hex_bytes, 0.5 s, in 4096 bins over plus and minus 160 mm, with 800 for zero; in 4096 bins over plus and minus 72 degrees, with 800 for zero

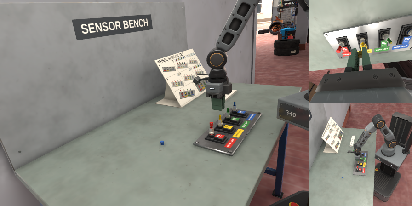R 211 319 750, 0 100 0, 64 0 76, 12. Base. Camera 435, -4 34 94, 99 13 0

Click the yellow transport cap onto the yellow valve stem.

7E38578B3800800800FFF800800800
